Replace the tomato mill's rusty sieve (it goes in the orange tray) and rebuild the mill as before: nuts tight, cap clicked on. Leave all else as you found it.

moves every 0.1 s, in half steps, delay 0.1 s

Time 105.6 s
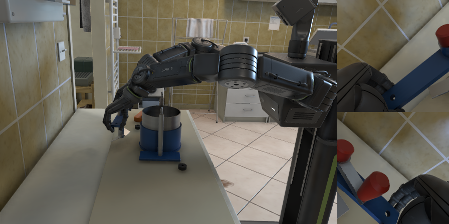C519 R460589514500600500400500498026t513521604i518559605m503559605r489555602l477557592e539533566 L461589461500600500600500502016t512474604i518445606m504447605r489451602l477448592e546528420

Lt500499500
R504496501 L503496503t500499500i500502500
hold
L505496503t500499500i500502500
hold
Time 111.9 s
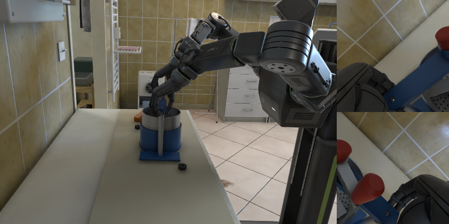C519 R497571514500600505400500497026t513521604i518559605m503560605r489555602l477557592e554507579 L498574463500600505600500503019t513476605i518445605m504446605r489452602l477450592e565514400

R504512499 L502512502500500500500t500502500i500498500m500497500r500497500l500497500
R504512499 L502512502t500502500m500497500r500497500l500497500
R502510502 L504510501i500499500
R502508502 L504508501i500500499
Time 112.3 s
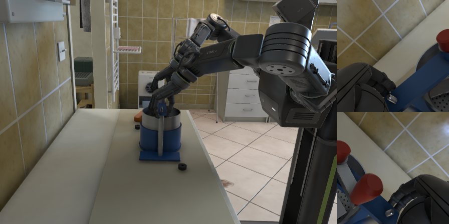C519 R497574514500600505400500497026t513521604i518559605m503560605r489555602l477557592e553508579 L498576463500600505600500503025t513480605i518441606m504442605r489449602l477447592e565515400

hold
hold
hold
hold
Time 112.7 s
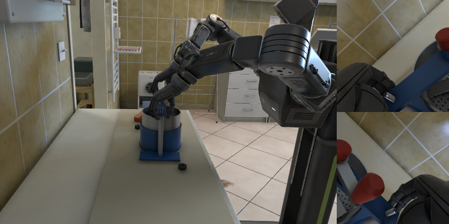C519 R497575514500600505400500497026t513521604i518559605m503560605r489555602l477557592e553509579 L498577463500600505600500503026t513480605i518441605m504442605r489448602l477446592e564515400

hold
R502500502t501511498i500493499m500496499 L502500500t500503500i500498501m500498500r500497500l500497500
Rt500504500i500498500m500498500 Lt500508500i500492501m500492500r500486500l499486500
Rt500499500i500501500m500501500r500501500l500501500 Lm500492500r500486500l499486500
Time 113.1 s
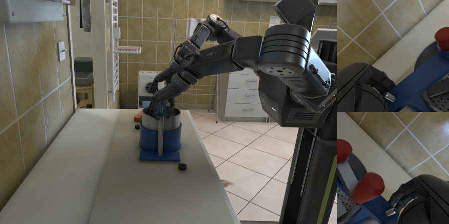C519 R497575514500600505400500497026t513521604i518559605m503560605r489555602l477557592e553509579 L498577463500600505600500503029t513482605i518440605m504441605r489446602l477444592e564515400

Rt500499500i500501500r500502500l500502500 L500498502l500490499
R502498500t500498500i500502500m500502500r500503500l500503500 L500496502r500496500
R502494500t500498500i500502500m500503500r500503500l500503500 L502492502
R502478500t500494500i500506500m500506500r500507500l500507500 L502480502e505486505
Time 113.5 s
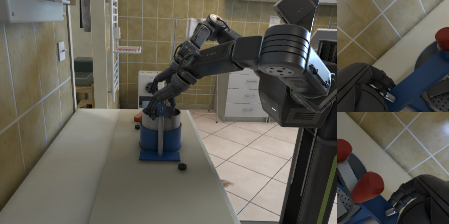C519 R497575514500600505400500497030t513518604i518561605m503561605r489557602l477559592e553509579 L498577463500600505600500503042t513488605i518433606m504434605r489433602l477431592e564515400

R502460502t500498500i500502500m500501500 L502462502t500499499i499501499m500501500r500501500l500501500
R502436502500498500500t500496500i500502500m500502500r500507500l500506500e518476500 L502438502
R500420502500496500500t500498500 L507424496500498500500i500501500
R488430509500486500500 L530430477498490500500
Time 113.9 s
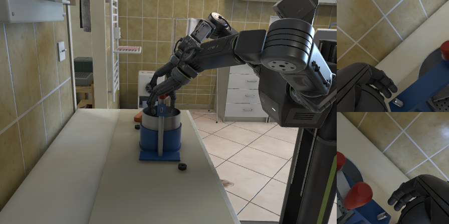C519 R497568514500600505400500497038t513514604i518565605m503565605r489565602l477566592e554507579 L498571463500600505600500503040t513487604i517434605m504434605r489434602l477432591e566513400

R473452516498474498500 L554452455496480499500
R462480523498464498500 L569496442494474499500
R455504526498458498500 L571538439493472497500e538510461
R453536527498456498500 L557580452495478497500e518522469
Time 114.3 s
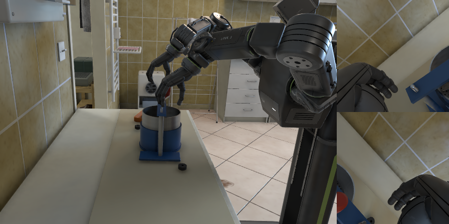C519 R492561517500600504402501482039t513513604i518565605m503566605r489566602l477567592e556507583 L506565456499600503599500514040t513487604i518434605m504435605r489434602l477432591e573510396

R453564527496456501500 L542606466496484499500e498532480
R455592526496458501500 L530622477498488498500e481542488
R455612528496458501500 L525626482498492498500e472546494
R455622528498458500500 L523622485498492498500e468552495
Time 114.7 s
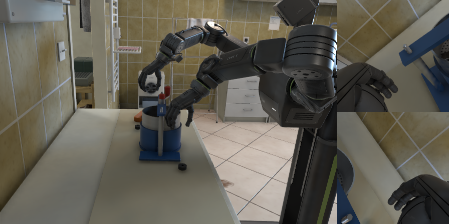C519 R484572521500600503409501458039t513513604i518565605m503566605r489566602l477567592e553516588 L513582449500600501597500523040t513487604i518434605m504435605r489434602l477432591e574515392

R457624526498458500500 L521614485498494500500e469568490
R458622524498460500500 L520592487498494500500e475564489
R462612523496464501500 L514568491e482548494
R469592519496470501500 L509540496
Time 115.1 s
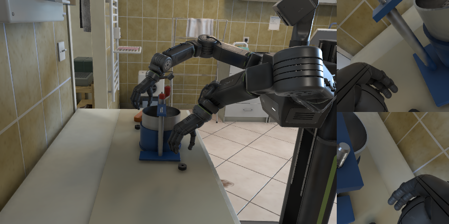C519 R477592525500600501422501438039t513513604i518565605m503566605r489566602l477567592e548531590 L516600447500600500596500527040t513487604i518434605m504435605r489434602l477432591e569525390

R479568517498478500500 L506518499
R488540511498486500500
hold
hold
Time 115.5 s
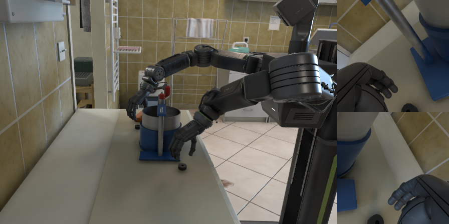C519 R473603527501600500430500428039t513513604i518565605m503566605r489566602l477567592e545542589 L516604447500600500596500527040t513487604i518434605m504435605r489434602l477432591e568528390

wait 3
R502498500
hold
R500498498 L500500500
hold
hold
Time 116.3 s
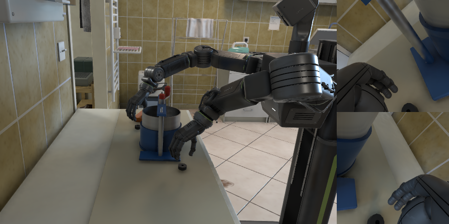C519 R472604527500600500431500428039t513513604i518565605m503566605r489566602l477567592e545543589 L516604447500600500596500527040t513487604i518434605m504435605r489434602l477432591e568528390

hold
hold
R502516500 L504516499
R500534500t500501500m500499500r500499500l500499499 L504534499t500499500i500501500r500501500l500501500
R500550500 L502550500m500501500
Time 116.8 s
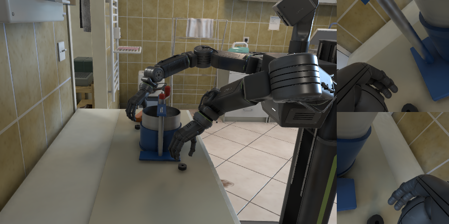C519 R472604527500600500431500428039t513513604i518565605m503566605r489566602l477567592e545544589 L516604446500600500596500527040t513487604i518434605m504435605r489434602l477432591e568528390

R500552500t500503500i500497500m500497500r500497500e492522490 L502552500t500498500i500503500m500503500r500503500l500504500e484544502
R502538500t500508500i500492500m500492500r500492500l500495500e493516489 L502538500t500492500i500505500m500508500r500505500l500506500e491540496
R502522500t500505500m500495500r500495500l500494500 L502520498t500490500i500505500m500505500r500506500l500506500e497526495
Rt500504500m500494500r500495500l500494500 L502508500t500496500i500505500m500505500r500506500l500506500
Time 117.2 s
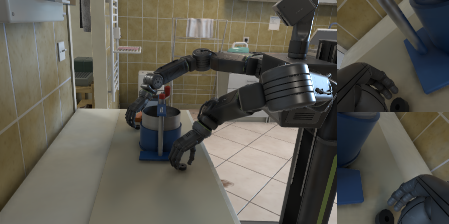C519 R472612527500600500431500428033t513517604i518562605m503562605r489563602l477565591e544547588 L516612446500600500596500527034t513484604i518438605m504438605r489437602l477436591e566534390

R502504502t500504500i500496500m500495500r500495500l500494500 L502504500t500497500i500506500m500505500r500506500l500505500
Lt500501500i500501500m499500500
Rt500501500i500499500m500499500r500496500l500496500 Lt500495499i500502499m500501499r500504500l500504500
Rt500506498i499497499m500499499r500495500l500496500 Lt501489497i499504498m500501499
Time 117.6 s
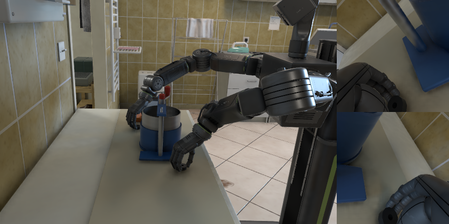C519 R472614527500600500431500428023t513520605i518556606m503556606r489556602l477557591e544548587 L516614446500600500596500527024t513479604i518443606m503443605r489444602l476443591e566536390

Rt501512496i499494498m500497498 Lt501486496i499507498m500503499
Rt501515496i500493498m500496498 Lt500491498i500505499
R504496499t501513497 L502496502t500491498i500506499m500505499r500501500
R504484499t501513497i500492498m501495499l500499500 L502482502t500491498i500507499l501501500
